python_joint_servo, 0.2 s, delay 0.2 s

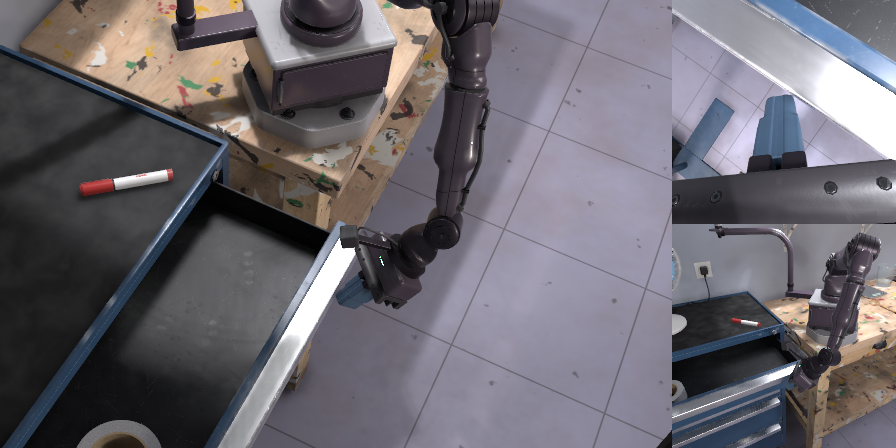R joints -18 64 -18 94 138 -40 137, 420 -90 61, -2 -67 -75, -100 4 -1, 0. Camera 1080 -469 1290, -52 27 -81, 34 94 9
arm.servo_j([-0.309, 1.115, -0.307, 1.638, 2.413, -0.694, 2.394])
arm.gripper.move(0.000)

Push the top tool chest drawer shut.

arm.servo_j([-0.308, 1.086, -0.456, 1.895, 2.284, -0.441, 2.503])
